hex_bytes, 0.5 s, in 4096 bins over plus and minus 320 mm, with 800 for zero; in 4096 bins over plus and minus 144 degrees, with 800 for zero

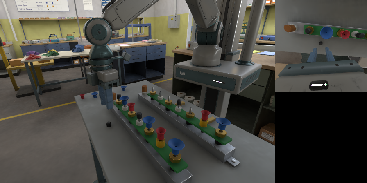R -112 234 451, 0 100 0, 63 0 -78, 29. Base. Camera 326, -1 40 92, 100 4 0

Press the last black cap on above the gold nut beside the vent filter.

7FA7F88CE7FF803801BB6800800800
